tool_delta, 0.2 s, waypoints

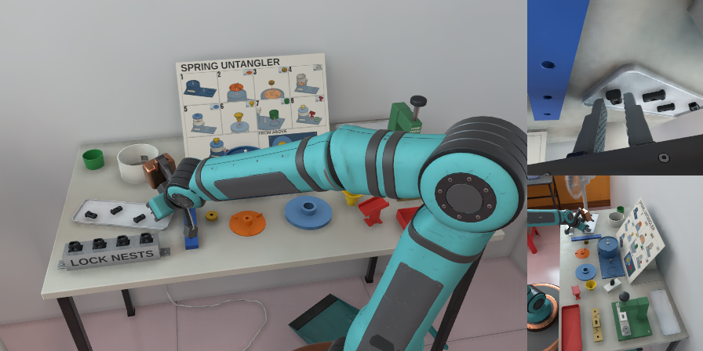R -244 744 851, -45 76 48, -72 0 -69, 21. Base. Camera 771, 0 60 80, 100 0 0

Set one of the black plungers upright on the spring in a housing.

R502500501
